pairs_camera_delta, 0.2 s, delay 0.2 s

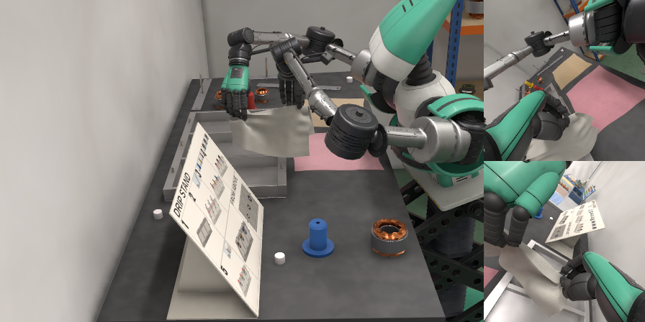R 4 -139 1689, 7 89 45, -20 46 -87, 0, tips 18 54 119, 22 62 127, 4 51 123, -12 51 122, -28 53 109. L 161 -156 1645, 7 88 46, -20 47 -86, 0, tips 17 -50 120, 21 -61 126, 4 -50 123, -13 -51 122, -28 -53 109. Base. Camera 845, -7 -88 -46

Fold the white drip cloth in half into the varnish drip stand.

R: position x=-41 y=-5 z=+17 rotation rx=+0.6 ry=+1.3 rz=+1.4 thumb thumb_x=+3 thumb_y=+26 thumb_z=-18 index index_x=-3 index_y=-30 index_z=-14 middle middle_x=+1 middle_y=-7 middle_z=-4 ring ring_x=+0 ring_y=+0 ring_z=+0 little little_x=+0 little_y=+0 little_z=+0 | L: position x=-43 y=-7 z=+11 rotation rx=+0.1 ry=+0.9 rz=+0.4 thumb thumb_x=+4 thumb_y=-31 thumb_z=-21 index index_x=-1 index_y=+29 index_z=-13 middle middle_x=+1 middle_y=+7 middle_z=-4 ring ring_x=+0 ring_y=-1 ring_z=+0 little little_x=+0 little_y=+0 little_z=+0
